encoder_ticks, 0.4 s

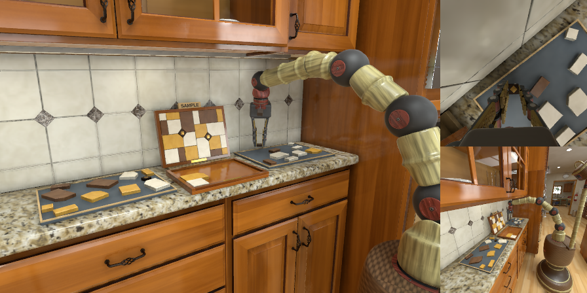R joints 19 27 18 56 -7 70 40, 731 -279 61, 11 -16 -98, -84 -54 -1, 24. Torso joints 28. Base. Camera 39 847 351, 62 -75 -23, -77 -63 -2
2268,2356,2251,2683,1969,2842,2499,24,28,0,0,2048

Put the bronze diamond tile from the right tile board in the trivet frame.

2216,2221,2305,2821,1959,2798,2580,19,28,0,0,2048
